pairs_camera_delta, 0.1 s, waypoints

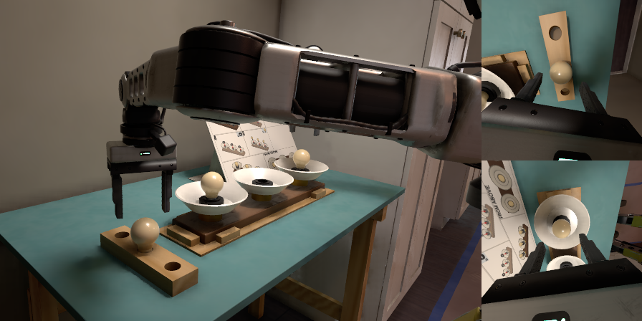R 189 -91 1052, -5 97 25, 83 19 -53, 66. L -177 85 641, -5 97 25, -89 7 -45, 72. Base. Camera 367, 6 -97 -25

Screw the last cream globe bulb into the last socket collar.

R: position x=+0 y=+0 z=+0 rotation rx=+0.0 ry=-0.4 rz=-0.1 | L: position x=+2 y=+28 z=+6 rotation rx=+0.0 ry=+0.2 rz=+0.1 | base forward=+0 left=+0 turn_left=+0.0
